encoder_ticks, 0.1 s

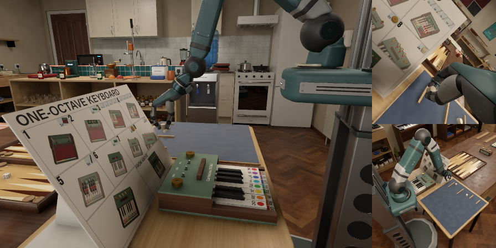R joints -14 41 123 -22 -1, 536 138 111, 1 -1 -100, 96 27 0, 11, tips 16 35 124, 23 60 125, 7 61 126. Torso joints 695. Base. Camera 163 828 341, 37 -89 -28, -93 -38 -1
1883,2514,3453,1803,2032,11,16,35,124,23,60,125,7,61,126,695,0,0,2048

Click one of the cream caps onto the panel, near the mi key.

1845,2482,3540,1753,2029,0,17,60,114,22,50,121,6,47,120,695,0,0,2048
